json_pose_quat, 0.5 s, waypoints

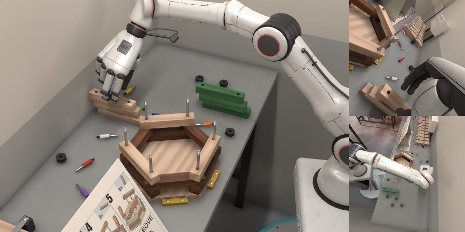R 767 -192 117, 27 -8 -96, 30 95 0, 45, tips 22 33 176, 34 99 178, 9 100 178, -14 57 94, -30 55 85. Base. Camera 424 879 969, 11 -75 -65, -99 -15 0
{"arm": {"position": [0.767, -0.192, 0.117], "rotation": [0.140, 0.151, 0.978, -0.020], "gripper": 0.045, "thumb": [0.022, 0.033, 0.176], "index": [0.034, 0.099, 0.178], "middle": [0.009, 0.100, 0.178], "ring": [-0.014, 0.057, 0.094], "little": [-0.030, 0.055, 0.085]}, "base": [0.000, 0.000, 0.000]}

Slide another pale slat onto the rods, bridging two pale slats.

{"arm": {"position": [0.766, -0.191, 0.085], "rotation": [0.140, 0.147, 0.979, -0.019], "gripper": 0.029, "thumb": [0.021, 0.042, 0.177], "index": [0.034, 0.090, 0.178], "middle": [0.009, 0.089, 0.178], "ring": [-0.014, 0.057, 0.093], "little": [-0.030, 0.056, 0.084]}}
